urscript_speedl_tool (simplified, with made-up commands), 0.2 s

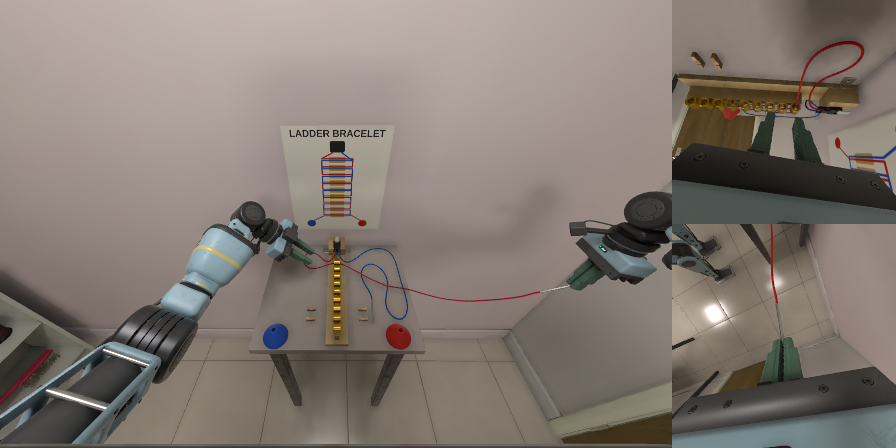R 573 451 318, -10 99 -3, 20 5 98, 3. L -83 511 457, 70 71 0, 12 -12 99, 25. Base. Head 0 40. Camera 620, 0 64 77, 100 0 0

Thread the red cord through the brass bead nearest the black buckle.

right: speedl(in_tool([-0.266, -0.039, -0.087, -0.05, -0.36, 0.14]), a=5)
right: rq_move(254)
left: speedl(in_tool([0.000, 0.000, 0.000, 0.00, 0.00, 0.00]), a=5)
left: rq_move(196)
set_base([0.000, 0.000, 0.00])
set_head([0.00, 0.00])
